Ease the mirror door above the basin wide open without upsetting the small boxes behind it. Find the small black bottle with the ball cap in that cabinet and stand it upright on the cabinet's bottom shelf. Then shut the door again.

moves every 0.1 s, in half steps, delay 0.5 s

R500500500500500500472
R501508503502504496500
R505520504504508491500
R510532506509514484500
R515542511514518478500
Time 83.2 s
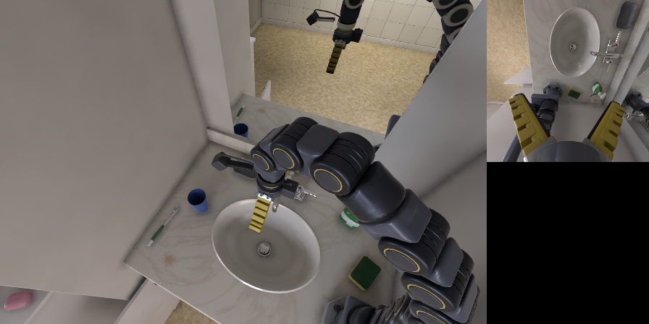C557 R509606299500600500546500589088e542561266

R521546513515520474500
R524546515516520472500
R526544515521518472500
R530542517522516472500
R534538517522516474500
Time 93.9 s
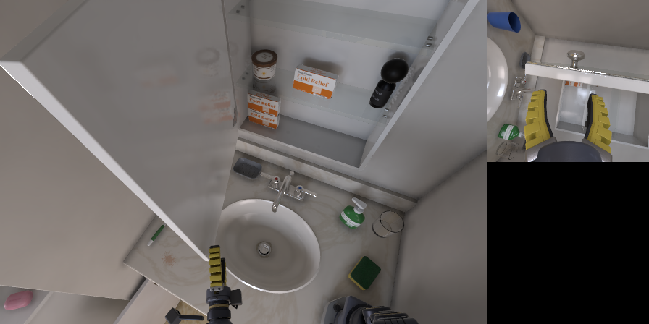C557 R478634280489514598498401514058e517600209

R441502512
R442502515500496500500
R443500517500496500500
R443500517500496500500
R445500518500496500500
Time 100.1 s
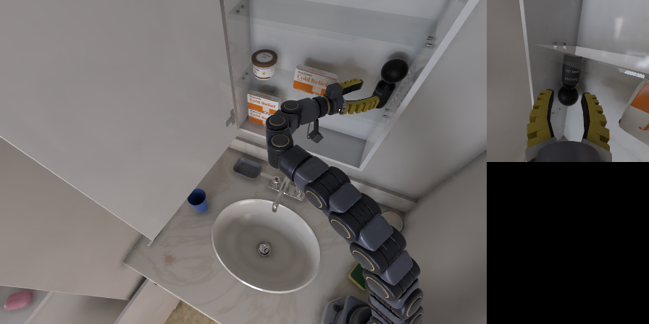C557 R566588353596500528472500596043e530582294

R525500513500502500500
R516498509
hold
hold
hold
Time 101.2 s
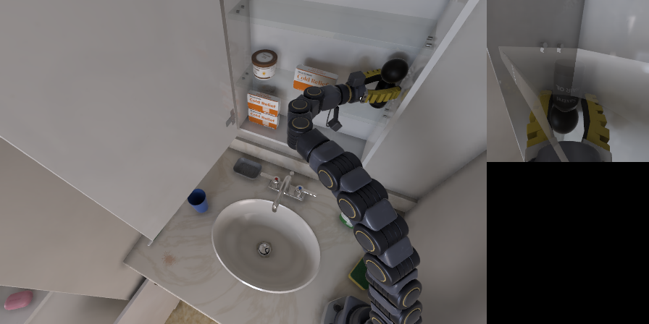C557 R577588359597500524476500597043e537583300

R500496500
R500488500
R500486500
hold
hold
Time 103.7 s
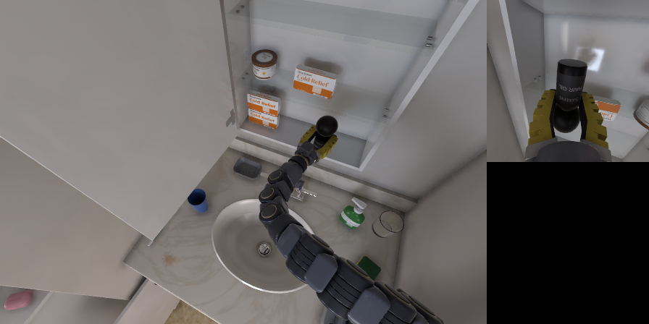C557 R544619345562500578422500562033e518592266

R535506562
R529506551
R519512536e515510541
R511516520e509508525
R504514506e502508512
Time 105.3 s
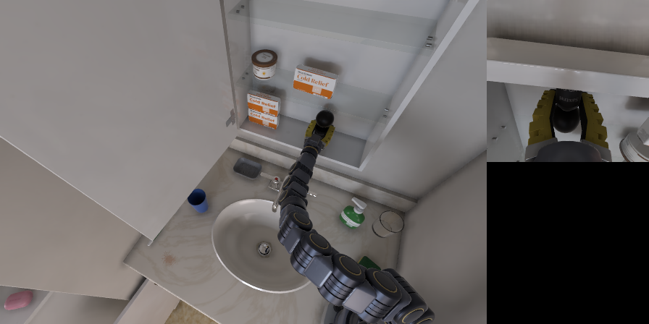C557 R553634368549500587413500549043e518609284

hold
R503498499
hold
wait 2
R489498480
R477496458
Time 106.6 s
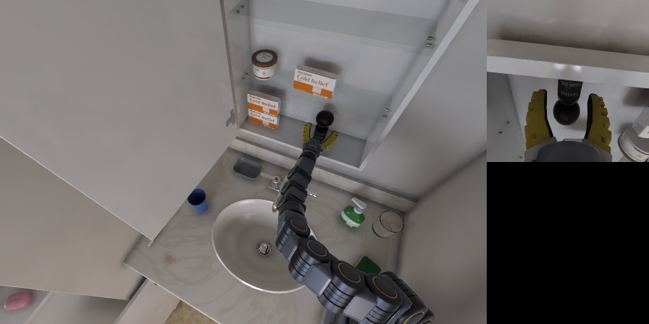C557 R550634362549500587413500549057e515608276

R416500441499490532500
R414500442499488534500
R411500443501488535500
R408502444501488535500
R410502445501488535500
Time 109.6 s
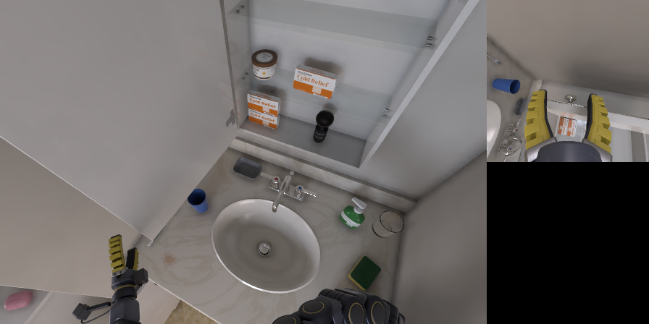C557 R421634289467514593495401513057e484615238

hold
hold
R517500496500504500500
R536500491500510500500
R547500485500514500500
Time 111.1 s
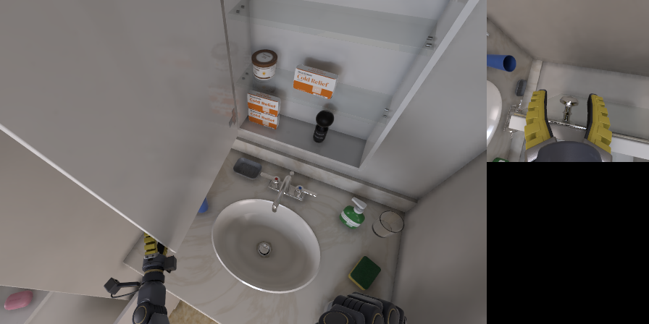C557 R444633293487514598498401514057e493608229

R525500497500508500500
R515500500500510500500
R506500502500514500500
R502500505500514500500
R500500506500512500500
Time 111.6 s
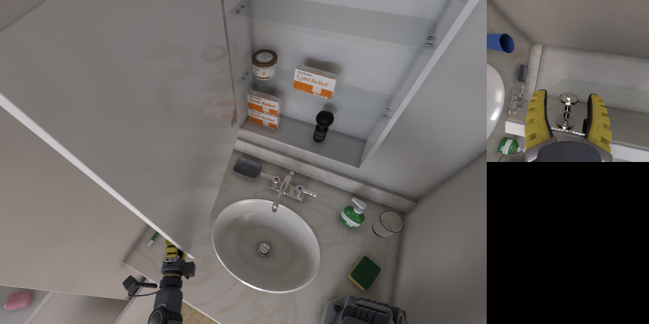C557 R456634291498514599500401514057e497606224

R500500504500508500500
hold
hold
hold
hold
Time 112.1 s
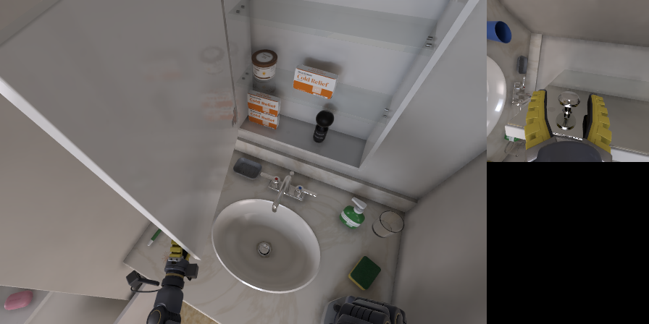C557 R458634292509514599501401514057e494607226

R498500499500500500460
R500500500500500500460
R500500500500500500460
R500500500500500500460
R500502500498500499490
R500502500498500499490
R503502499500502500490
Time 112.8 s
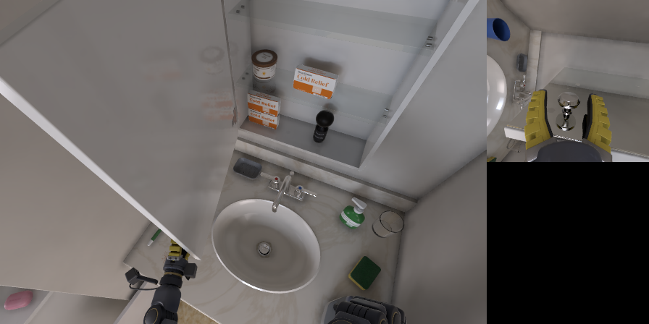C557 R458634292511514598501401514042e493607227

R517502496500506500500
R534502492498512499500
R557502487498522499500
R577502487499528502500
R589502490498530504500
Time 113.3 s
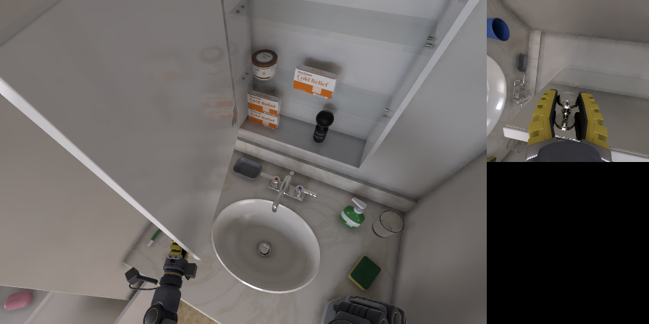C557 R458633292511513599502401513032e493607227

R590502492498532504500
R588502496499530502500
R591500501501526503500e522480498
R591500506499522502500
R589500509499520502500
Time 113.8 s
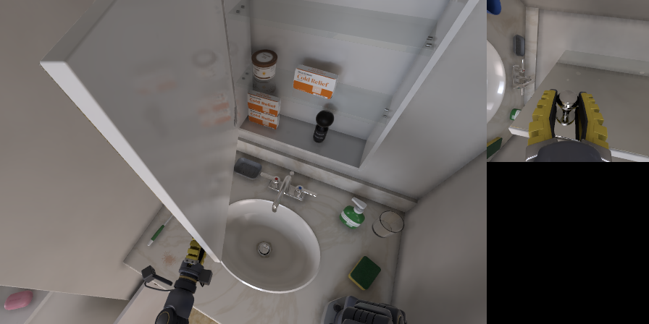C557 R474633289529513595503401513032e498604222

R587500515502518501500
R588500517502518501500
R584498522499518502500
R582498526499518502500
R583498530501518503500
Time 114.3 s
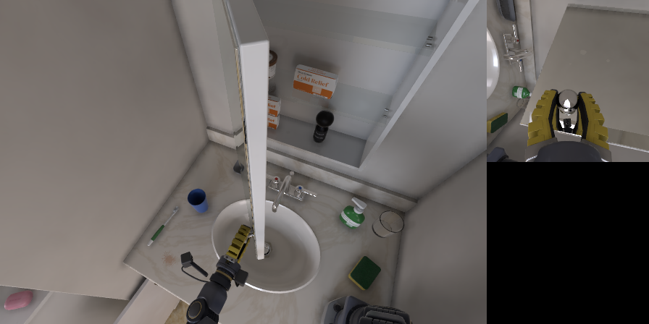C557 R498634289548514586506401513032e505600221

R579498533501518503500
R580498538502516501500
R576498541502512501500
R574498546501508503500
R571498549501506503500
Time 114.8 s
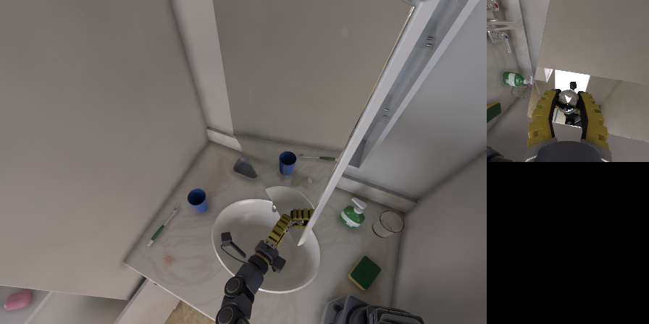C557 R521634296561514578508401512032e512597225

R569498553502506501500
R564498555502506501500
R560498558501506503500
R555498555
R545498549500504500500
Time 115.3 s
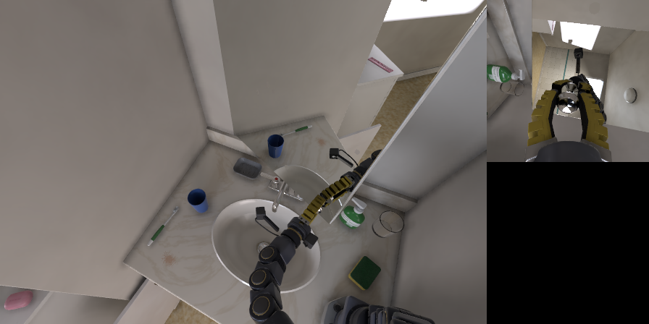C557 R542634308568514572509401511032e516598234

R537498541500504500500
R528498536500504500500
R523498529
R518498525e503498529
R516498520502502501500
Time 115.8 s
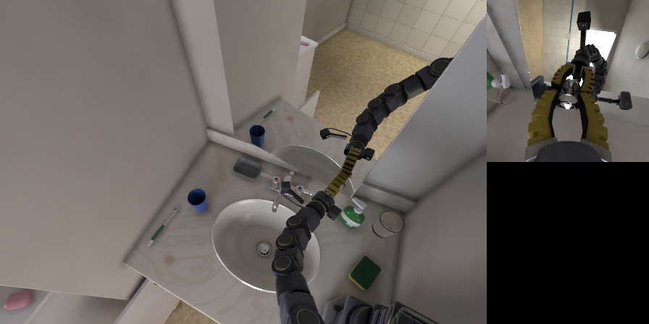C557 R557634323571514569510401510031e516602247

R511498515
R509498510
R507498509
R506498507
R503498503
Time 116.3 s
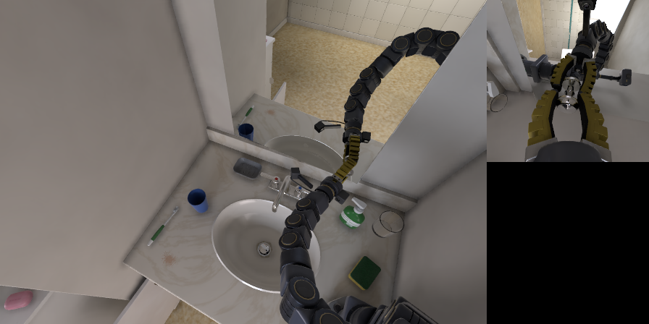C557 R563634331572514568509401510031e516604255

hold
R500498496499504502500
hold
hold
R500498496502502501540
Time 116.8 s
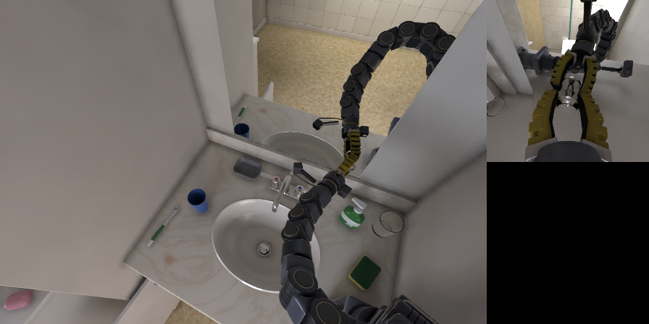C557 R565634334572513568509401510031e516604258

R500498496502500501540
R497500497500500500540
R500500500
hold
hold
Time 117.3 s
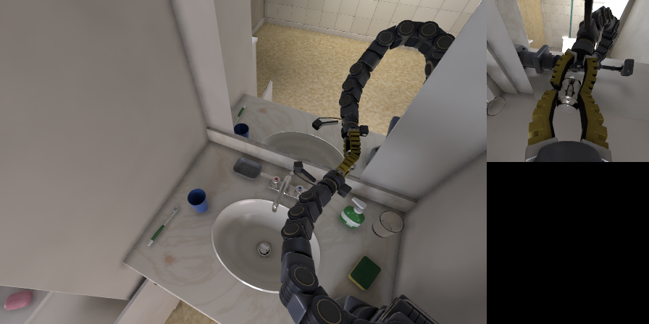C557 R565634334573514567510401509035e516604259

R496498498
R484494487
R470488472
R453482457
R444478448
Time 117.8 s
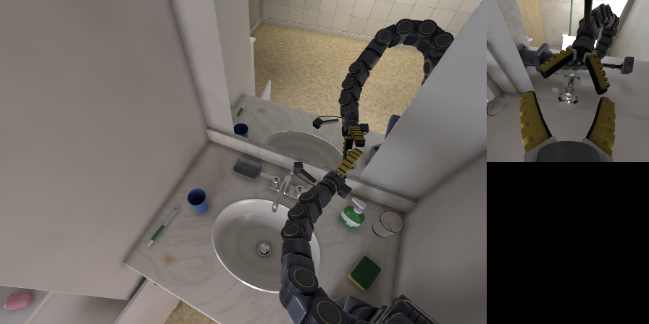C557 R565634333573514567510401509076e516604258

R439478444
R442480447
R454482459
R471488471
R486494486
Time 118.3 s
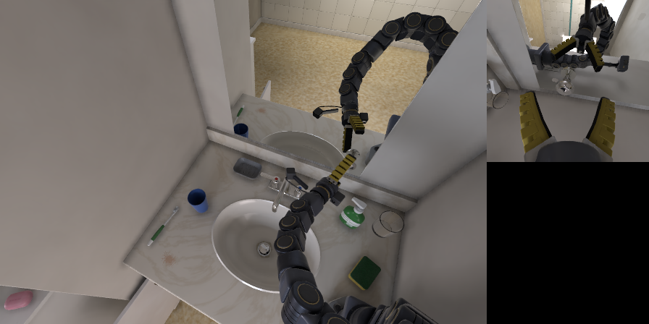C557 R555630325573514567510401510076e516598249

hold
hold
hold
hold
hold
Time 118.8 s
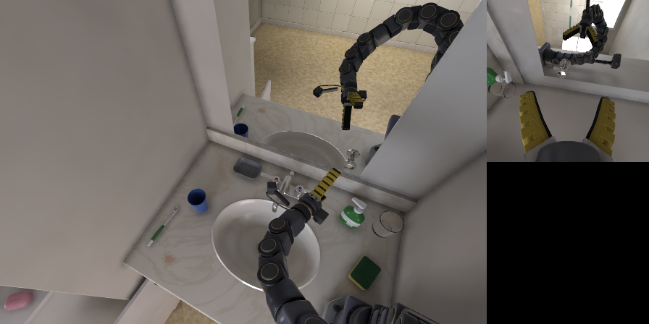C557 R545626315573514567510401510076e517594241

hold
hold
hold
R498500499
hold
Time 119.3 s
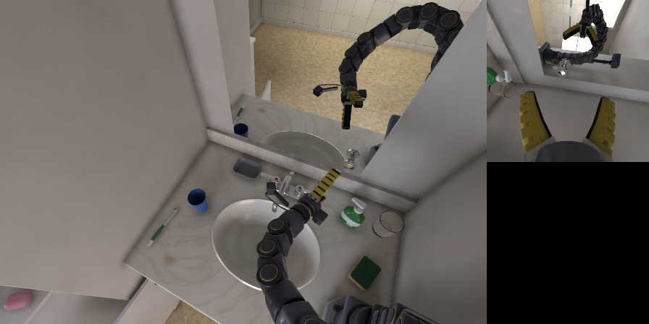C557 R545626315573514567510401510076e517594241

R500500500
hold
hold
hold
hold
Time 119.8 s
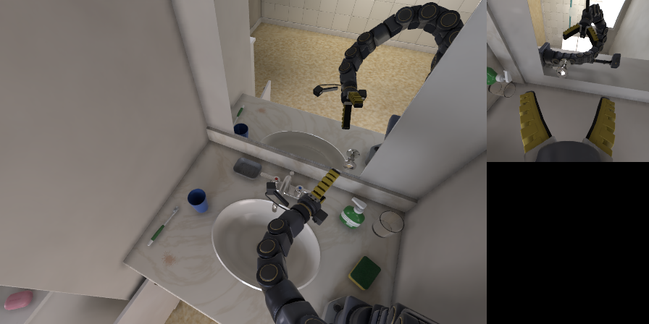C557 R545626315573514567510401509076e517594241

done
